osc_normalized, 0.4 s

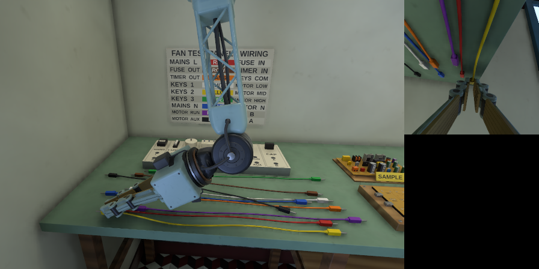R 620 -426 43, 86 0 -51, 0 100 -1, 11. Base. Camera 361 2 416, 8 -93 -36, -100 -8 1

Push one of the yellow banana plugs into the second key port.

[-0.246, -0.040, 0.433, -0.159, 0.164, 0.292, 0.94, 0.000, 0.000, 0.000]
